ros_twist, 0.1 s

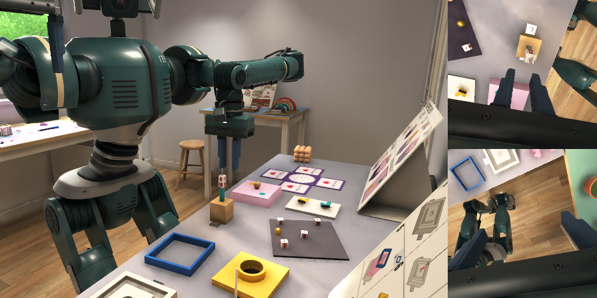R 254 -330 1195, 0 0 -100, 0 -100 0, 110. L 322 86 960, 1 -1 -100, -99 -17 -1, 24. Base. Camera 780 -523 1199, -59 76 -26, 79 62 0

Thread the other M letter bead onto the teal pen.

right_twist: {linear: {x: 0.000, y: 0.000, z: 0.000}, angular: {x: 0.00, y: 0.00, z: 0.00}}
right_gripper: {position: 0.110}
left_twist: {linear: {x: 0.120, y: 0.146, z: 0.050}, angular: {x: 0.03, y: 0.02, z: 0.18}}
left_gripper: {position: 0.024}
cmd_vel: {linear: {x: 0.000, y: 0.000}, angular: {z: 0.00}}
